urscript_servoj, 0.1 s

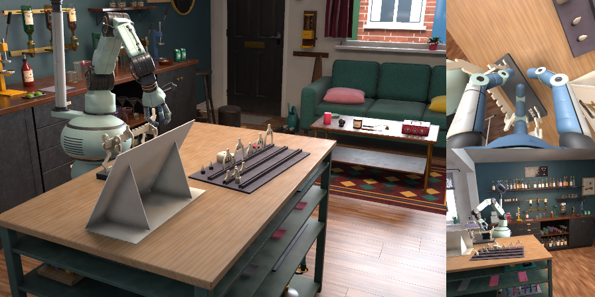R joints 123 43 78 24 76 22, -239 -504 199, 37 -2 -93, -84 -42 -33, 26, tips 0 -21 146, 19 10 147, -18 11 147. Torso joints 307. Base. Camera -1714 -1543 683, 84 43 -32, 46 -89 0
servoj([2.1534, 0.7466, 1.3576, 0.4161, 1.3217, 0.3915])
rq_move(207)
set_thumb([0.000, -0.021, 0.146])
set_index([0.019, 0.010, 0.147])
set_middle([-0.018, 0.011, 0.147])
set_torso([0.307])
set_base([0.000, 0.000, 0.0000])

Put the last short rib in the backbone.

servoj([2.0622, 0.7519, 1.3488, 0.3995, 1.2317, 0.3456])
rq_move(208)
set_thumb([0.000, -0.020, 0.147])
set_middle([-0.019, 0.010, 0.147])
